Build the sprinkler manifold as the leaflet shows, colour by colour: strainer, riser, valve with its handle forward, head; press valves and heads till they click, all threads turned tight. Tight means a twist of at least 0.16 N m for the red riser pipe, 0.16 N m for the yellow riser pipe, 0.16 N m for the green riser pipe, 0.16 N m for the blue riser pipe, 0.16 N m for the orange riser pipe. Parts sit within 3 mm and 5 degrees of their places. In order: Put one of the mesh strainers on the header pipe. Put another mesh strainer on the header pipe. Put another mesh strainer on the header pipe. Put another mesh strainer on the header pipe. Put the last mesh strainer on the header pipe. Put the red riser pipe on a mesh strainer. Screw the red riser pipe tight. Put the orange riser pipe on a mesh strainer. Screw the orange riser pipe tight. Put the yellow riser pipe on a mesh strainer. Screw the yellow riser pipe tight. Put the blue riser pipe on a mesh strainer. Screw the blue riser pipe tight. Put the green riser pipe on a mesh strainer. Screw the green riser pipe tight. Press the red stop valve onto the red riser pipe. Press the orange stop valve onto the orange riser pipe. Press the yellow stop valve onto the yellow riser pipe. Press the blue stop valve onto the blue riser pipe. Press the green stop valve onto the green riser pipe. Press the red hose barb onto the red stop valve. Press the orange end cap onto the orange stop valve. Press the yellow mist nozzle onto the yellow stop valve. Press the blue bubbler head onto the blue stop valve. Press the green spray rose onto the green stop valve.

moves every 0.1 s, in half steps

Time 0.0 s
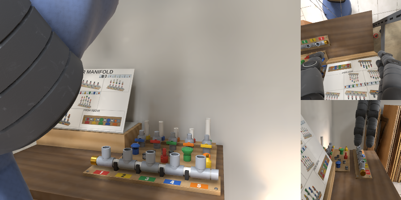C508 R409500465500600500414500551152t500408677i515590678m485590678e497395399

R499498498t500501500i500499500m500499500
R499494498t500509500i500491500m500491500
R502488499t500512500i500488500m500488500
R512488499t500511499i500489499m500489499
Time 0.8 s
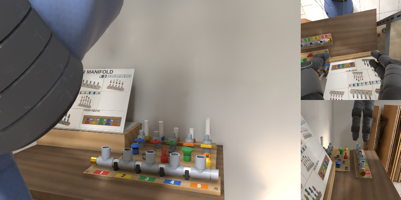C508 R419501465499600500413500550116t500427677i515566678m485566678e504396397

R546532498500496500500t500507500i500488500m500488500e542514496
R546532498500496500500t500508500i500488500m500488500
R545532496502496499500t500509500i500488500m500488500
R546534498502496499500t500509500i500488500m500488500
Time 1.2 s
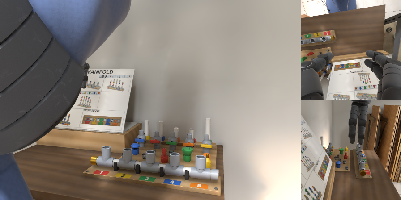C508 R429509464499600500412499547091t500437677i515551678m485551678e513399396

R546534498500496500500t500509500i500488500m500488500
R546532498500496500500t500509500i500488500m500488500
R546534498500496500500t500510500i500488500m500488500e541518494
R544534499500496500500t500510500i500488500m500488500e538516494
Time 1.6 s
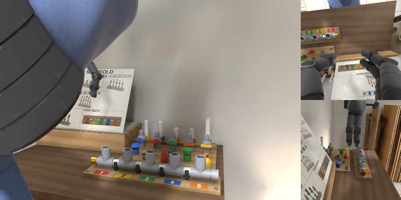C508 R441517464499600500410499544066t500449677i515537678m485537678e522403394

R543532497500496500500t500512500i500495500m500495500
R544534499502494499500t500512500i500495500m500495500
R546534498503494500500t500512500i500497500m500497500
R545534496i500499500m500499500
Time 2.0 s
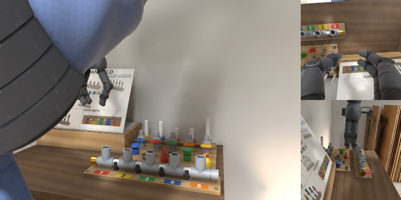C508 R451525464498600501409498541045t500463677i515531678m485531678e531407393

R546532498500496500500t500511497i500490498m500490498
R544532499500494500500t500504500i500499500m500499500e531518491
R544534499500496500500t500510497i500493498m500493498e533518490
R543534497500496500500t500500501i500503501m500503501e534522492
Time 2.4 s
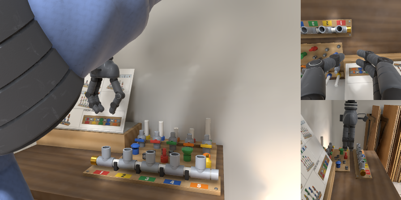C508 R462533463497600501407497537030t500472675i515525677m485525677e539412391

R546534498500496500500i500503501m500503501e535524493
R544534499502496499500e534522492
R543536497502496499500e532524493
R542538499e531526494
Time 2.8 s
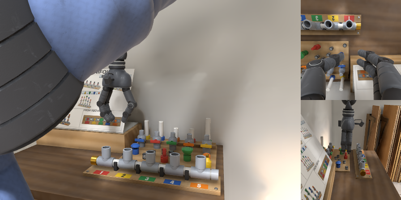C508 R472542463497600501406497534037t500470676i515529678m485529678e546416388

R539538498500498500500e529526495
R532540499500496500500e527528499
R524542499e522528503
R514538499
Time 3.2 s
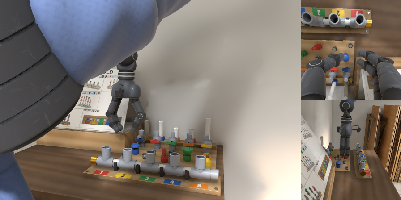C508 R480551463497600501406497533037t500470676i515529678m485529678e552422388

R504528499
R499522498
R496516498
R497510500
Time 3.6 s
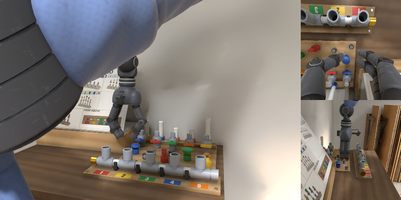C508 R480556462497600501406497533037t500470676i515529678m485529678e553426390

R497506500
R497504500
R497502500
R497500500
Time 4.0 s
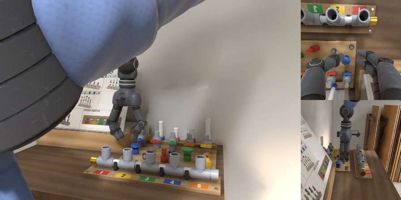C508 R480557463497600501406497533037t500470676i515529678m485529678e553427391

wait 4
R497498500
hold
R494496499
hold
hold
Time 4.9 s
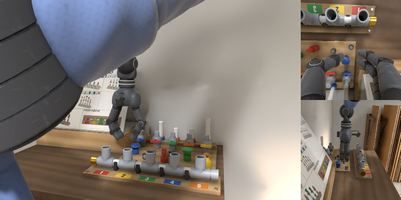C508 R480557463497600501406497533037t500470676i515529678m485529678e553426391

R498500497
R493510488
R488522481
R491526484e503514508
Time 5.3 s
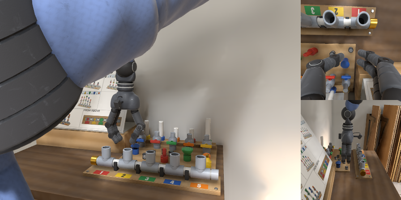C508 R478561460497600501406497533037t500470676i515529678m485529678e553428391

R493524490500498500500
R495516496
R497510500
hold
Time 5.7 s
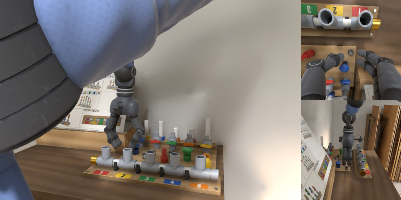C508 R478565459497600501405497532037t500470676i515529678m485529678e553430393

hold
hold
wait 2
R499512498t500504500i500495500m500495500
R500526497500502500500
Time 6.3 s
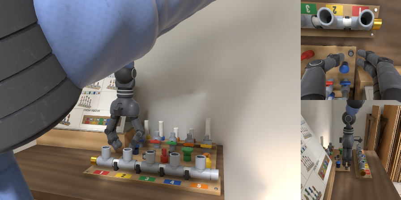C508 R478567459497600501405497532033t500471676i515527678m485527678e554431393

R500530500t500504500i500495500m500495500
R500528500t500504500i500495500m500495500
R497522500t500504500i500495500m500495500
R496514498t500504500i500495500m500495500
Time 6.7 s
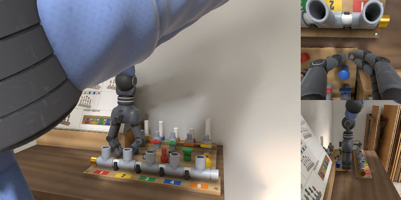C508 R478573459497600501406497533022t500476676i515521678m485521678e554436396

Rt500504500i500495500m500495500
R499500498t500504500i500495500m500495500
Rt500504500i500495500m500495500e496496501
Rt500504500i500495500m500495500
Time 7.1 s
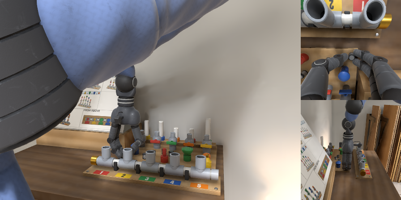C508 R479573459497600501406497533012t500481676i515515678m485515678e554436396

Rt500504500i500495500m500495500
Rt500501500i500499500m500499500
Rt500504498i500497498m500497498
Rt500507497i500494497m500494497
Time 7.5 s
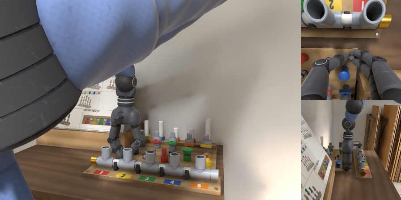C508 R479573459497600501406497533009t500482676i515514678m485514678e554435396

R497496500t500509496i500493497m500493497
R497490500
R497480500t500509497m500493498
R496466495m500493497
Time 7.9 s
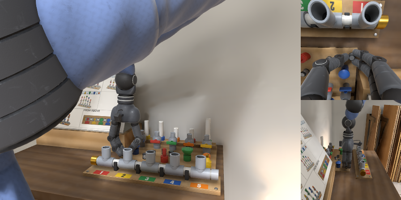C508 R479571459497600501406497533007t500483676i515513678m485513678e554434395

R492454489
R481438472500498500500
R470426455500496500500e497452467
R464424442500496500500
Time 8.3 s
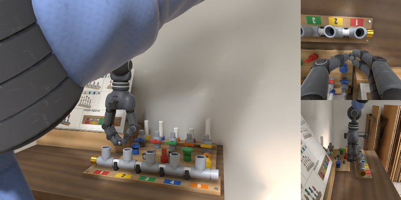C508 R474556452497600502405496531007t500483676i515513678m485513678e554426389

R459430433500496500500
R460442435
R464458442498498501500e497472477
R476488465
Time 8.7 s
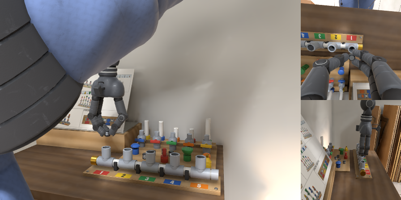C508 R466546439497600503404496529007t500483676i515513678m485513678e553417382

R490512487
R496518498
R497512500
hold
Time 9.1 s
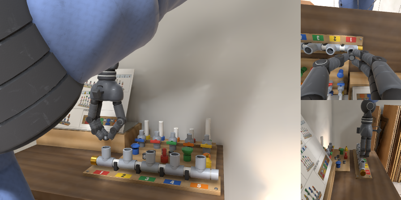C508 R466549438496600502404496529007t500483676i515513678m485513678e553418383

hold
hold
hold
hold
R497510500
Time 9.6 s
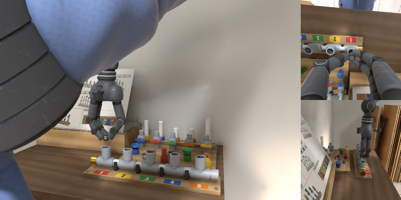C508 R466549438496600502404496529007t500483676i515513678m485513678e553419383

R496520498
R496522498
R497518500
R497512500
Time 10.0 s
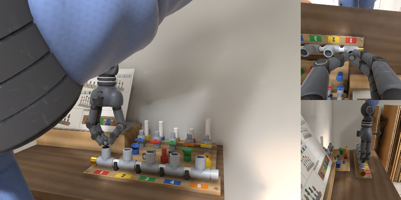C508 R466554438496600501404496529007t500483676i515513678m485513678e554422386

R497508500
R496508498
R497508500e500504503
R497504500
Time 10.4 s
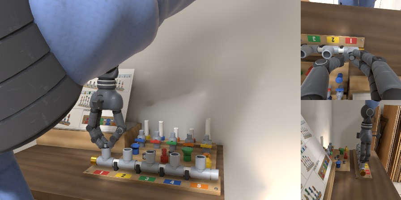C508 R466556438496600502404496529007t500483676i515513677m485513677e553423387

hold
hold
Rt500507498i500496499m500495499
Rt500502499i500498499m500498499
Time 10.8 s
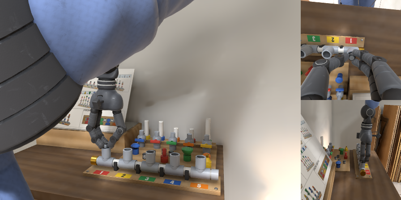C508 R466556438496600502404496529007t500483676i515513677m485513677e553423387

Rt500499500i500501500m500501500
Rt500498500i500502500m500502500
Rt500497499i500504500m500504500
Rt500497499i500505500m500505500
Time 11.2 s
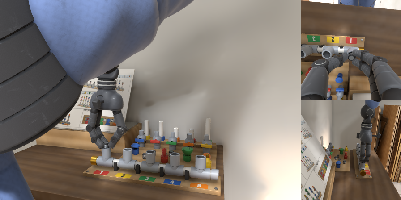C508 R466556438496600502404496529012t500480676i515514677m485514677e553423387

Rt500488500i500516501m500516501
Rt500490501i500517501m500518501
Ri500511501m500511501
Rt500498500i500503500m500503500
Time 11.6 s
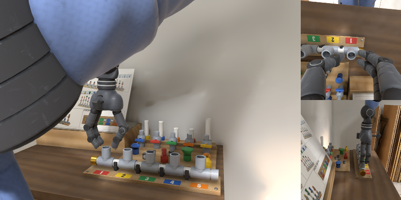C508 R466556438496600502404496529038t500470677i515530678m485531678e553423387

R499496498m500499500
R501482502500498500500
R509470508499496498500
R535474523499490498500
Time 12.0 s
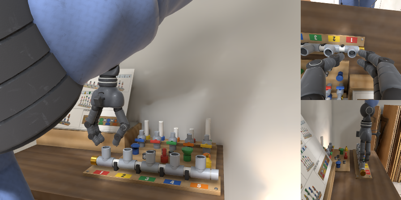C508 R467553439496600501404496528038t500469676i515530678m485530678e554421385

R561484541500484500500e525500471
R577496552500480500500e528506474
R580506555502478499500e522512483
R578516553500478497500e518516491
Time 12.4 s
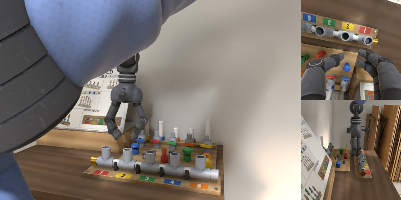C508 R483552449496600500401496513038t500469676i515530678m485530678e559422380

R575522549500478497500e516520498
R557534539500482497500e513524508
R538542527502488499500e510526513
R517538512e507524512
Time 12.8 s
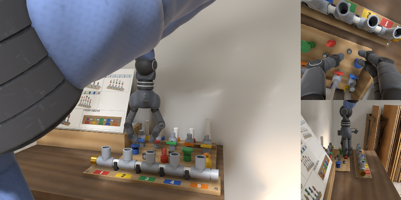C508 R497560458496600499400496500038t500469676i515530678m485530678e561426381

R501526502503498498500e506520511
R497514500
R496506498
hold
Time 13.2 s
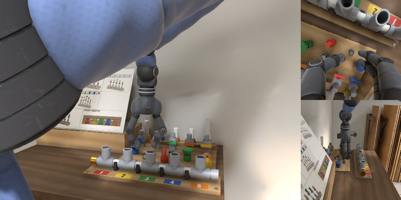C508 R498564458497600500400497499038t500469676i515530678m485530678e562429382

hold
R497498500
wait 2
R497512500t500505500i500495500m500495500
R497526500
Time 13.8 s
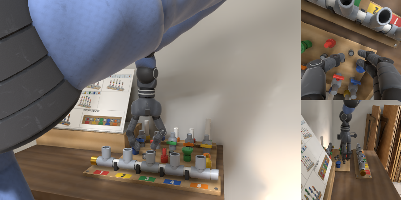C508 R498567458497600501400497499033t500472676i515527678m485528678e562430383

R498530501t500505500i500495500m500495500
R498528501t500505500i500495500m500495500
R499520498500502500500t500505500i500495500m500495500
R498512497t500505500i500495500m500495500
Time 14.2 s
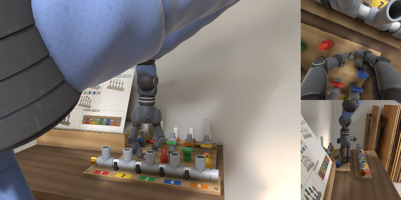C508 R498573459497600500400497499021t500478676i515522678m485522678e563434385

R497504500t500504500i500495500m500495500
R497500500t500504500i500495500m500495500
Rt500504500i500495500m500495500
Rt500504500i500495500m500495500
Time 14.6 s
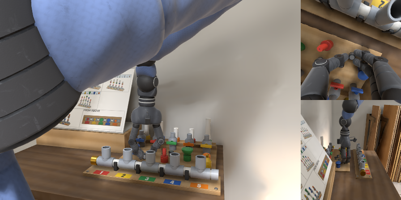C508 R498573459497600500400497499011t500482677i515517678m485516678e563435386

Rt500499500i500499500m500494500
Rt500499500m500494500
Rt500503499i500497499m500498499
Rt500508497i500494498m500498498
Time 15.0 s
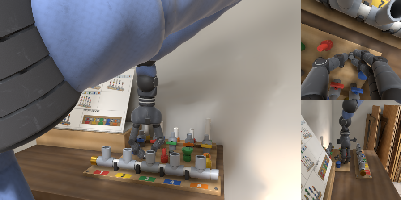C508 R498573459497600500400497499010t500482677i515516678m485513679e563435386

Rt500510497i500494498m500498498
Rt500508497m500496498
Ri500494498
R497490500
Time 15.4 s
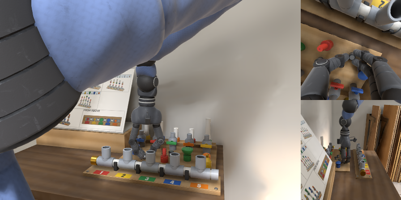C508 R498573458497600500400497499008t500484676i515516678m485513678e563435386

R496480498e495488496
R495464494499502498500i500493497m500495498
R491450484500506500500
R482438466500512500500t500507497
